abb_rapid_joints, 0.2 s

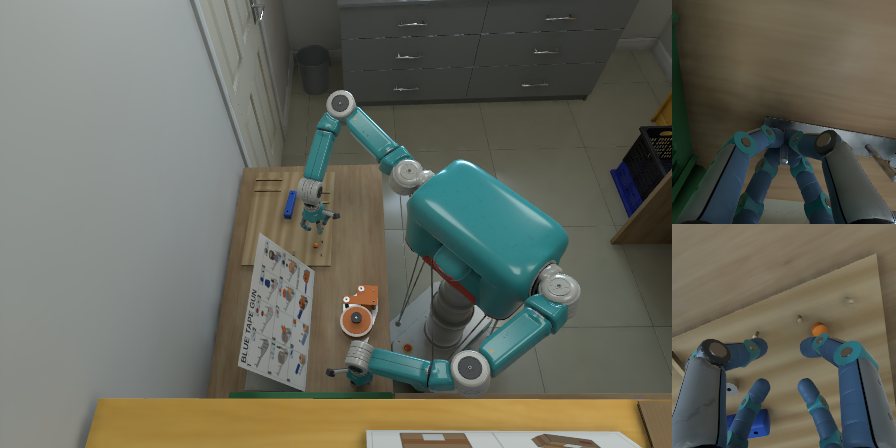R joints 85 113 -104 129 93 -64 49, 283 -474 85, -1 1 -100, 94 -34 -1, 42, tips 0 -28 123, 27 0 123, 0 27 123, -27 0 123. L joints 86 17 -84 60 -90 78 -18, 523 21 25, 0 0 -100, 20 -98 0, 1, tips 0 8 123, 8 0 123, 0 -6 123, -6 0 123. Torso joints 406. Camera 773 310 1476, -33 -44 -83, -75 66 -5
T_ROB_R: MoveAbsJ [84.7,113.4,-104.4,129.2,92.8,-63.9,49.3], vmax, fine, tool0;
T_ROB_R: g_MoveTo 41.6;
T_ROB_R: Set_thumb [0.0,-27.9,123.2];
T_ROB_R: Set_index [27.4,0.0,123.3];
T_ROB_R: Set_middle [0.0,27.1,123.1];
T_ROB_R: Set_ring [-27.2,0.0,122.9];
T_ROB_L: MoveAbsJ [86.0,16.5,-83.8,60.5,-90.1,77.5,-18.1], vmax, fine, tool0;
T_ROB_L: g_MoveTo 0.6;
T_ROB_L: Set_thumb [0.0,8.0,122.8];
T_ROB_L: Set_index [8.2,0.0,123.2];
T_ROB_L: Set_middle [0.0,-6.0,122.8];
T_ROB_L: Set_ring [-5.9,0.0,122.8];
Set_torso [405.9];

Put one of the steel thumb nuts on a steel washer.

T_ROB_R: MoveAbsJ [87.9,118.2,-111.8,124.2,93.5,-62.2,33.5], vmax, fine, tool0;
T_ROB_R: g_MoveTo 41.8;
T_ROB_R: Set_thumb [0.0,-28.2,122.4];
T_ROB_R: Set_index [27.8,0.0,123.1];
T_ROB_R: Set_middle [0.0,26.6,122.8];
T_ROB_R: Set_ring [-27.3,0.0,122.9];
T_ROB_L: MoveAbsJ [86.0,16.5,-83.8,60.5,-90.1,77.5,-18.0], vmax, fine, tool0;
T_ROB_L: g_MoveTo 0.0;
T_ROB_L: Set_thumb [0.0,-3.1,116.8];
T_ROB_L: Set_index [-6.9,-5.0,114.0];
T_ROB_L: Set_middle [-3.0,6.3,115.6];
T_ROB_L: Set_ring [5.1,-3.0,116.0];
